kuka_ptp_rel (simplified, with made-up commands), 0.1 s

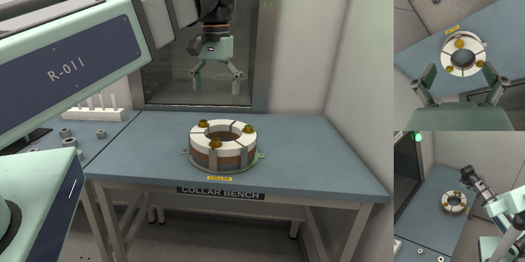R joints -36 106 46 46 0 -106 169, 480 310 998, 0 0 -100, -73 68 0, 96. Torso joints 585. Base. Camera 311 -239 1174, 18 88 -45, 97 -22 -4

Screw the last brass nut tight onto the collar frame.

END
